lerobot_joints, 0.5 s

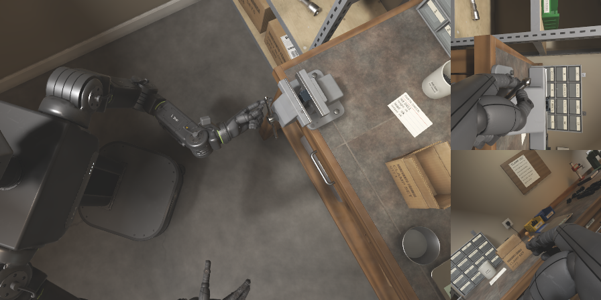R joints 21 28 -12 120 63 -42 65, 529 -80 183, 13 99 -8, 99 -12 10, 81, tips 13 -10 103, 18 89 104, 3 90 105, -11 90 102, -24 88 86. L joints 1 24 -15 122 -59 -67 -164, 516 331 113, 88 15 46, -10 -87 47, 0, tips 28 -66 80, 25 -100 98, 4 -33 54, -8 -32 50, -19 -32 46. Torso joints 655. Camera 478 67 936, -5 17 -98, 95 30 0
{"right_j1.pos": 20.7, "right_j2.pos": 27.6, "right_j3.pos": -11.7, "right_j4.pos": 119.9, "right_j5.pos": 63.4, "right_j6.pos": -42.2, "right_j7.pos": 64.7, "right_grip.pos": 100, "right_thumb_x.pos": 12.5, "right_thumb_y.pos": -10.3, "right_thumb_z.pos": 103.3, "right_index_x.pos": 17.8, "right_index_y.pos": 89.0, "right_index_z.pos": 104.3, "right_middle_x.pos": 3.3, "right_middle_y.pos": 89.6, "right_middle_z.pos": 105.3, "right_ring_x.pos": -10.6, "right_ring_y.pos": 89.9, "right_ring_z.pos": 102.2, "right_little_x.pos": -23.6, "right_little_y.pos": 87.9, "right_little_z.pos": 85.8, "left_j1.pos": 1.4, "left_j2.pos": 23.5, "left_j3.pos": -14.6, "left_j4.pos": 122.2, "left_j5.pos": -58.7, "left_j6.pos": -67.3, "left_j7.pos": -164.2, "left_grip.pos": 0, "left_thumb_x.pos": 27.8, "left_thumb_y.pos": -65.9, "left_thumb_z.pos": 79.7, "left_index_x.pos": 24.7, "left_index_y.pos": -100.3, "left_index_z.pos": 97.9, "left_middle_x.pos": 4.3, "left_middle_y.pos": -33.3, "left_middle_z.pos": 54.0, "left_ring_x.pos": -8.5, "left_ring_y.pos": -31.7, "left_ring_z.pos": 49.6, "left_little_x.pos": -18.5, "left_little_y.pos": -31.9, "left_little_z.pos": 46.1, "t1.pos": 655.1}

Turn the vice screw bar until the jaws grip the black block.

{"right_j1.pos": 20.8, "right_j2.pos": 27.7, "right_j3.pos": -11.7, "right_j4.pos": 119.7, "right_j5.pos": 63.6, "right_j6.pos": -42.2, "right_j7.pos": 64.6, "right_grip.pos": 100, "right_thumb_x.pos": 12.5, "right_thumb_y.pos": -10.3, "right_thumb_z.pos": 103.3, "right_index_x.pos": 17.8, "right_index_y.pos": 89.0, "right_index_z.pos": 104.3, "right_middle_x.pos": 3.3, "right_middle_y.pos": 89.6, "right_middle_z.pos": 105.3, "right_ring_x.pos": -10.6, "right_ring_y.pos": 89.9, "right_ring_z.pos": 102.2, "right_little_x.pos": -23.6, "right_little_y.pos": 87.8, "right_little_z.pos": 85.8, "left_j1.pos": 14.1, "left_j2.pos": 13.3, "left_j3.pos": -23.4, "left_j4.pos": 103.4, "left_j5.pos": -67.9, "left_j6.pos": -67.1, "left_j7.pos": -159.5, "left_grip.pos": 0, "left_thumb_x.pos": 27.8, "left_thumb_y.pos": -65.8, "left_thumb_z.pos": 79.8, "left_index_x.pos": 28.3, "left_index_y.pos": -89.1, "left_index_z.pos": 102.8, "left_middle_x.pos": 4.3, "left_middle_y.pos": -33.4, "left_middle_z.pos": 53.9, "left_ring_x.pos": -8.3, "left_ring_y.pos": -31.0, "left_ring_z.pos": 49.9, "left_little_x.pos": -18.3, "left_little_y.pos": -31.9, "left_little_z.pos": 46.0, "t1.pos": 654.7}
